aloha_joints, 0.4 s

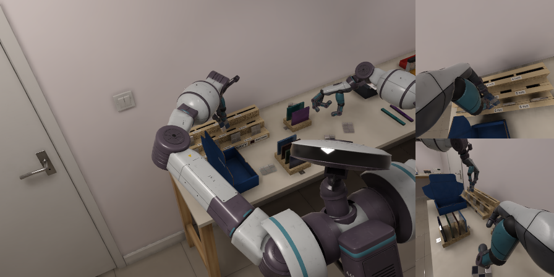R joints 105 74 -75 86 131 -65 -29, 706 -422 171, -22 43 -88, 77 63 11, 33, tips 23 21 137, 24 94 139, 8 55 92. L joints 136 22 -109 75 90 -69 71, 895 20 207, -22 -16 -96, -93 -25 25, 3, tips 22 -44 152, 30 -67 154, 6 -67 155. Torso joints 419. Base. Camera -408 534 1361, 70 -23 -67, -41 -91 -11
[2.376, 0.378, -1.910, 1.305, 1.566, -1.205, 1.248, 0.03, 0.022, -0.044, 0.152, 0.030, -0.067, 0.154, 0.006, -0.067, 0.155, 1.828, 1.287, -1.315, 1.508, 2.291, -1.137, -0.505, 0.27, 0.023, 0.021, 0.137, 0.024, 0.094, 0.139, 0.008, 0.055, 0.092, 0.419, 0.000, 0.000, 0.000]

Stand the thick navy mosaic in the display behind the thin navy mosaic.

[2.404, 0.397, -1.991, 1.360, 1.403, -1.112, 1.123, 0.00, 0.023, -0.058, 0.148, 0.030, -0.057, 0.151, 0.006, -0.062, 0.152, 1.756, 1.212, -1.363, 1.339, 2.305, -1.291, -0.781, 0.28, 0.024, 0.021, 0.137, 0.024, 0.094, 0.139, 0.009, 0.055, 0.092, 0.420, 0.000, 0.000, 0.000]
